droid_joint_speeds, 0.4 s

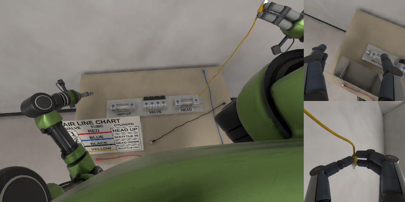R joints 76 25 133 82 -102 -82, 372 -447 1551, 69 71 13, -65 54 53, 4, tips 0 -10 127, 12 11 130, -12 11 130. L joints 13 -5 131 39 -101 87, 490 246 1174, 47 13 -87, 9 -99 -10, 126, tips 0 75 145, 12 -74 147, -12 -74 147. Torso joints 840. Base. Head -19 67. Camera 88 -21 1822, 37 -13 -92, -32 -95 0

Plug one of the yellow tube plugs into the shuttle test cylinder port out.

[-0.08, 0.04, -0.10, -0.09, 0.04, -0.05, 1.00, 0.000, 0.000, 0.000, 0.000, 0.000, 0.000, 0.000, 0.002, 0.001, 0.00, 0.00, 0.00, 0.00, 0.00, 0.00, 0.00, 0.000, 0.000, 0.000, 0.000, 0.000, 0.000, 0.000, 0.000, 0.000, 0.000, 0.000, 0.000, 0.000, 0.00, 0.00]
